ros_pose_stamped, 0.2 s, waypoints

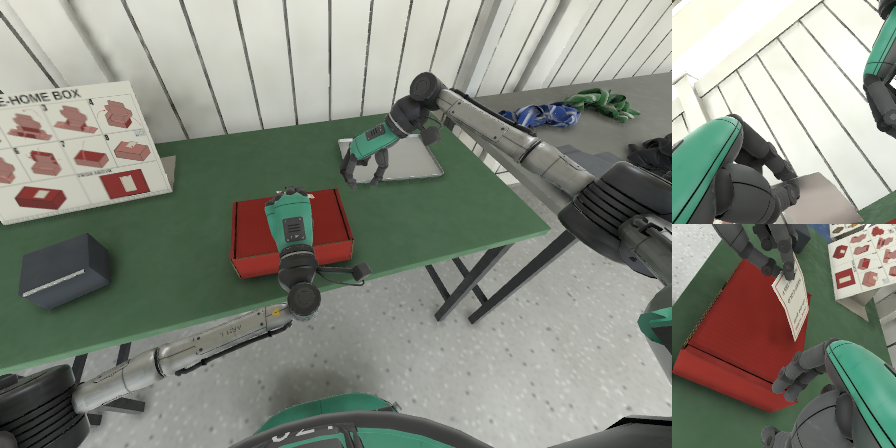R 556 -178 154, 0 0 -100, 14 99 0, 31, tips 15 24 124, 23 70 125, 7 70 125, -10 40 66, -21 39 60. L 504 -19 184, 91 1 -41, -41 -1 -91, 0, tips 16 -42 124, 18 -52 125, 6 -45 63, -10 -43 56, -22 -42 51. Base. Head -11 46. Camera 112 -16 560, 62 -14 -77, -20 -98 2
right_pose: {position: {x: 0.5559, y: -0.1779, z: 0.1544}, orientation: {x: -0.072, y: -0.997, z: 0.002, w: 0.002}}
right_gripper: {position: 0.0310}
right_thumb: {thumb_x: 0.0151, thumb_y: 0.0238, thumb_z: 0.1241}
right_index: {index_x: 0.0233, index_y: 0.0698, index_z: 0.1254}
right_middle: {middle_x: 0.0066, middle_y: 0.0699, middle_z: 0.1249}
right_ring: {ring_x: -0.0097, ring_y: 0.0401, ring_z: 0.0661}
right_little: {little_x: -0.0210, little_y: 0.0388, little_z: 0.0596}
left_pose: {position: {x: 0.5038, y: -0.0188, z: 0.1839}, orientation: {x: -0.598, y: 0.590, z: -0.383, w: 0.384}}
left_gripper: {position: 0.0000}
left_thumb: {thumb_x: 0.0159, thumb_y: -0.0420, thumb_z: 0.1235}
left_index: {index_x: 0.0183, index_y: -0.0520, index_z: 0.1251}
left_middle: {middle_x: 0.0064, middle_y: -0.0454, middle_z: 0.0628}
left_ring: {ring_x: -0.0100, ring_y: -0.0431, ring_z: 0.0556}
left_little: {little_x: -0.0218, little_y: -0.0417, little_z: 0.0508}
base: {forward: 0.0000, left: 0.0000, turn_left: 0.000}
head: {pan: -0.199, tilt: 0.800}

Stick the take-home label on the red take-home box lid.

right_pose: {position: {x: 0.5579, y: -0.1640, z: 0.1520}, orientation: {x: -0.063, y: -0.998, z: 0.002, w: 0.002}}
right_gripper: {position: 0.0316}
right_thumb: {thumb_x: 0.0150, thumb_y: 0.0238, thumb_z: 0.1243}
right_index: {index_x: 0.0237, index_y: 0.0703, index_z: 0.1261}
right_ring: {ring_x: -0.0098, ring_y: 0.0401, ring_z: 0.0664}
right_little: {little_x: -0.0210, little_y: 0.0389, little_z: 0.0593}
left_pose: {position: {x: 0.5039, y: -0.0189, z: 0.1644}, orientation: {x: -0.599, y: 0.592, z: -0.380, w: 0.382}}
left_gripper: {position: 0.0003}
left_thumb: {thumb_x: 0.0195, thumb_y: -0.0531, thumb_z: 0.1195}
left_index: {index_x: 0.0192, index_y: -0.0395, index_z: 0.1198}
left_middle: {middle_x: 0.0064, middle_y: -0.0454, middle_z: 0.0627}
left_ring: {ring_x: -0.0102, ring_y: -0.0434, ring_z: 0.0554}
left_little: {little_x: -0.0213, little_y: -0.0411, little_z: 0.0516}
base: {forward: -0.0001, left: 0.0000, turn_left: 0.000}
